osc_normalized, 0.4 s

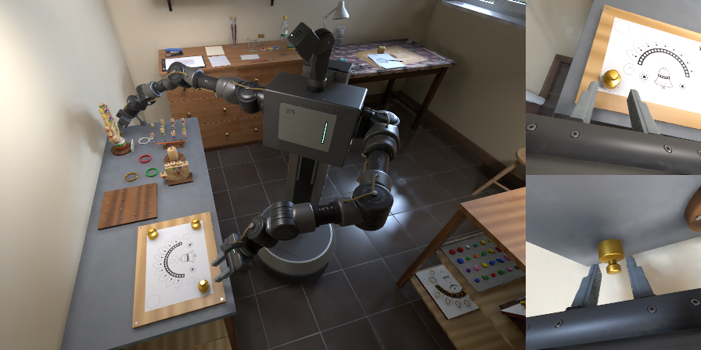R 189 -1018 40, 35 -61 -71, 86 50 0, 36. L 689 -80 101, 47 -53 -71, -75 -66 0, 42. Base. Camera 977 189 883, -66 -28 -70, -41 91 1

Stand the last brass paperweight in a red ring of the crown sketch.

[0.001, -0.001, 0.005, 0.000, 0.000, 0.000, 1.00, 0.000, 0.000, 0.000, 0.000, 0.000, 0.000, 0.24, 0.000, 0.000, 0.000]
